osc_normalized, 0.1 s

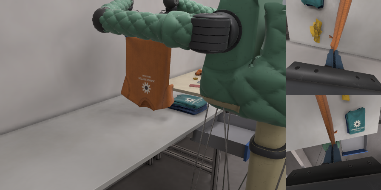R 544 -199 1303, 0 0 -100, 0 -100 0, 4. L 880 -198 1304, 0 0 -100, 0 100 0, 4. Base. Camera -353 1113 1473, 61 -73 -31, -77 -64 0

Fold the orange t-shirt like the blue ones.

[-0.001, 0.002, -0.006, 0.000, 0.000, 0.000, 0.93, -0.001, 0.003, -0.006, -0.004, 0.000, 0.001, 0.94, 0.000, 0.000, 0.000]
